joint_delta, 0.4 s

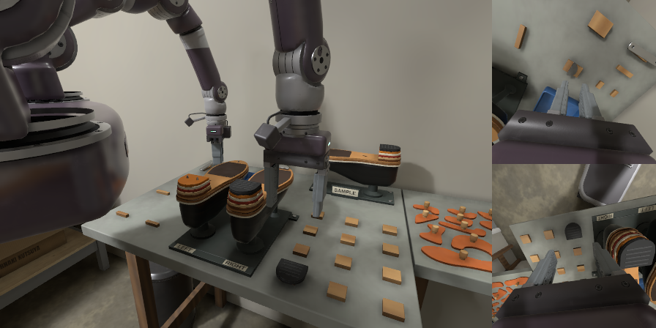R joints -5 27 27 111 0 15 -26, 386 -158 154, 0 0 -100, -52 85 0, 69. L joints 17 48 24 82 0 25 -54, 473 313 90, 0 1 -100, 61 79 1, 24. Torso joints 799. Base. Camera 107 -452 359, 50 80 -32, 85 -53 -1

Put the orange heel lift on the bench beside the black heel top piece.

R378402475564501564621500 L488456478510498557682500 B500500500
